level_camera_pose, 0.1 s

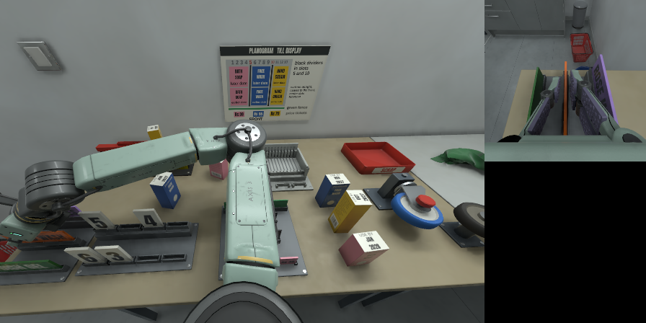R -513 377 181, -76 64 -5, -6 0 100, 17. Base. Camera 454, 0 65 76, 100 0 0
R372594295424564495494500600017 B500500500

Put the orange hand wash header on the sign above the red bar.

R372594295424565495494500600000
